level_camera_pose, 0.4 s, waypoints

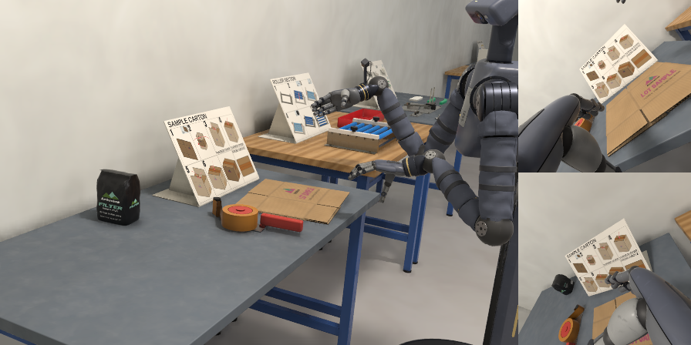R 267 340 2145, -50 31 -81, -80 19 56, 96, tips 15 -12 123, 21 106 124, 4 106 125, -13 107 122, -28 104 102. L 382 553 1881, -49 86 12, 80 50 -33, 96, tips 15 12 123, 21 -106 124, 4 -106 125, -13 -107 122, -28 -104 102. Base. Camera 1446, 2 27 96, 100 -7 0
R567585786450531419420519556096t500500500i500500500m500500500r500500500l500500500 L596638720451586512580550467096t500500500i500500500m500500500r500500500l500500500 B500500500

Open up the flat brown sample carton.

L601640724459590515585544470096
